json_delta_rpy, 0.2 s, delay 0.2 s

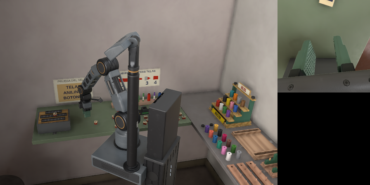R 443 -125 85, 0 1 -100, -79 62 1, 34. Base. Camera -564 1139 1095, 39 -79 -47, -89 -45 3

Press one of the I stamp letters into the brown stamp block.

{"arm": {"position": {"x": -15.3, "y": -9.8, "z": -13.2}, "rotation": {"roll": 0.3, "pitch": 0.4, "yaw": -6.8}}}
